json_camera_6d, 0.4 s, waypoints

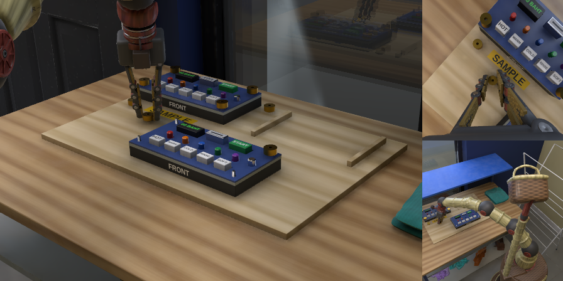R -134 -69 1455, 2 78 63, 100 -7 5, 22. Base. Camera 589, -3 -91 -42
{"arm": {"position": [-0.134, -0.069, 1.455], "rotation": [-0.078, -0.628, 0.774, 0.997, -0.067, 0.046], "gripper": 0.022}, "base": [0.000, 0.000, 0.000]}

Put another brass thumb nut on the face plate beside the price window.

{"arm": {"position": [-0.108, -0.084, 1.402], "rotation": [-0.174, -0.616, 0.768, 0.985, -0.106, 0.138], "gripper": 0.016}, "base": [0.000, 0.000, 0.000]}
